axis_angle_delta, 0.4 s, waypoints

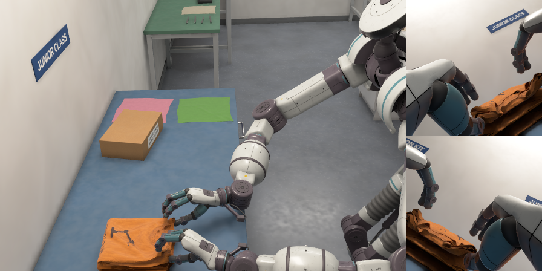R 848 257 884, 82 23 -53, 51 14 85, 38, tips 21 28 153, 30 87 155, 6 87 155. L 850 418 885, 81 -23 -54, -52 15 -84, 38, tips 21 -29 153, 30 -87 154, 6 -87 155. Base. Camera 687 1425 1892, 3 -86 -51, -100 -2 -4

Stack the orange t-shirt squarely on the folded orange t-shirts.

right position: -5.6 -2.1 1.1; rotation: -0.27 0.96 0.02 5.7; gripper: 3.8; thumb: 0.0 0.0 0.0; index: 0.0 0.0 0.0; middle: 0.0 0.0 0.0
left position: -5.7 1.2 1.1; rotation: 0.25 0.97 -0.02 5.3; gripper: 3.8; thumb: 0.0 0.0 0.0; index: 0.0 0.0 0.0; middle: 0.0 0.0 0.0
base: 0.0 0.0 0.0
